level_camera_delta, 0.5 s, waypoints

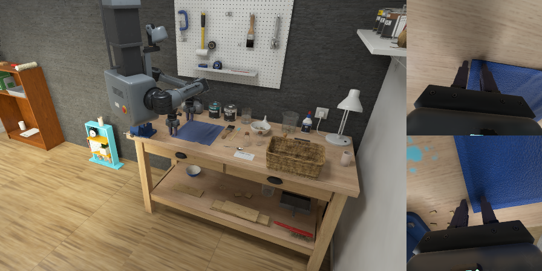R -225 917 1632, 0 100 0, 91 0 -42, 31. L -111 917 1881, 1 100 0, 91 -1 -42, 29. Base. Camera 1812, 0 50 87, 100 0 0

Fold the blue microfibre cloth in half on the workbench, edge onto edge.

R499502499500500500469 L499503499500500500471 B500500500
